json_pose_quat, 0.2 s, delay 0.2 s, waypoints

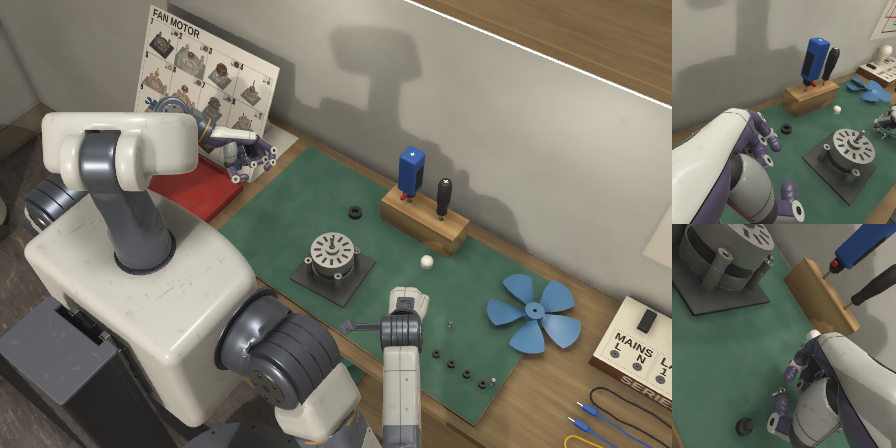R 425 -187 823, 16 -1 -99, 85 50 14, 7, tips 17 31 107, 18 63 108, 6 43 74, -10 40 66, -21 39 60. L 453 209 982, -24 -66 -71, -94 34 0, 22, tips 16 -21 106, 17 -72 108, 7 -43 74, -10 -40 66, -21 -39 60. Base. Camera -198 -523 2085, 47 38 -80, 60 -80 -2
{"right": {"position": [0.425, -0.187, 0.823], "rotation": [0.073, 0.499, 0.863, 0.038], "gripper": 0.007, "thumb": [0.017, 0.031, 0.107], "index": [0.018, 0.063, 0.108], "middle": [0.006, 0.043, 0.074], "ring": [-0.010, 0.040, 0.066], "little": [-0.021, 0.039, 0.060]}, "left": {"position": [0.453, 0.209, 0.982], "rotation": [0.313, 0.532, -0.756, 0.219], "gripper": 0.022, "thumb": [0.016, -0.021, 0.106], "index": [0.017, -0.072, 0.108], "middle": [0.007, -0.043, 0.074], "ring": [-0.010, -0.040, 0.066], "little": [-0.021, -0.039, 0.060]}, "base": [0.000, 0.000, 0.000]}

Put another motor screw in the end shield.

{"right": {"position": [0.425, -0.188, 0.825], "rotation": [0.073, 0.495, 0.865, 0.037], "gripper": 0.000, "thumb": [0.017, 0.036, 0.107], "index": [0.018, 0.058, 0.108], "little": [-0.022, 0.040, 0.059]}, "left": {"position": [0.453, 0.209, 0.983], "rotation": [0.310, 0.532, -0.757, 0.220], "gripper": 0.023, "index": [0.016, -0.073, 0.108], "middle": [0.007, -0.044, 0.073], "little": [-0.022, -0.039, 0.060]}}
